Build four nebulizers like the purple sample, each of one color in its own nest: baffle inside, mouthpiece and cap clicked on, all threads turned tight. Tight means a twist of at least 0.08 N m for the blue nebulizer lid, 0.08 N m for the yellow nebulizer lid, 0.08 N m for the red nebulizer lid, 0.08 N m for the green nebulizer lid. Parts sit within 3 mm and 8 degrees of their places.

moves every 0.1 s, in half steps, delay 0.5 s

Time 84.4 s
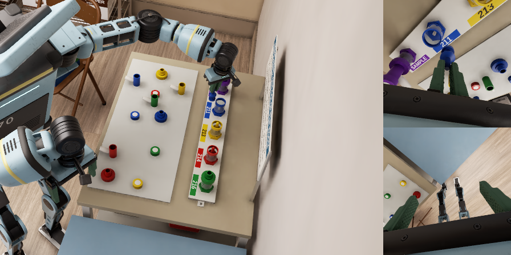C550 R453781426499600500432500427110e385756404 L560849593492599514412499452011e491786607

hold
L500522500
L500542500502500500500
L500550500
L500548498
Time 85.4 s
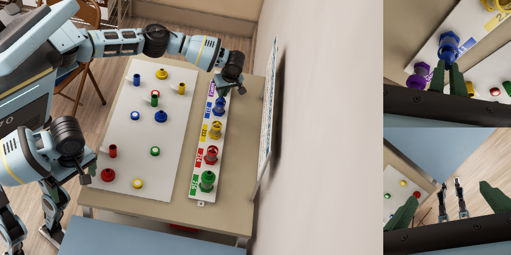C550 R453781426499600500432500427110e384756404 L570858596494598517406500465011e498791593

hold
L500500500500500500517
hold
hold
hold
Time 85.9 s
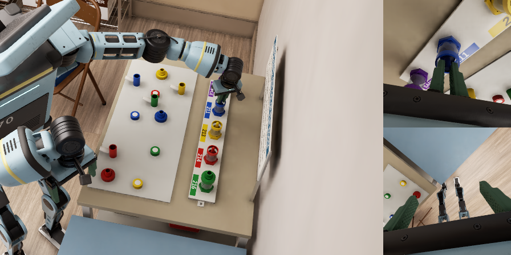C550 R453781426499600500432500427110e384756404 L570866595494598517406500465011e499795590

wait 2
L494488506500496500500
L483480515500488498540
L460484533498472494540
L437494549497456492539
L419500564497444490500
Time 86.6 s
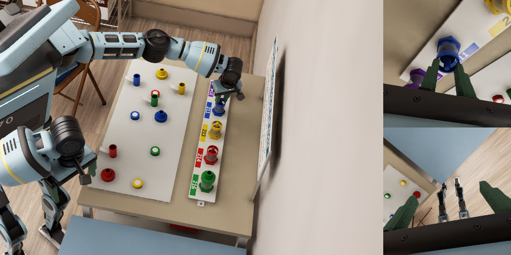C550 R452781426499600500432500427110e384756404 L570866595494598517406500465028e498795590

L409508571495438490500
L405512573495434490500
L405514573495432490500e425444572
L405514573493432492500e426448560
L405516573491432493500
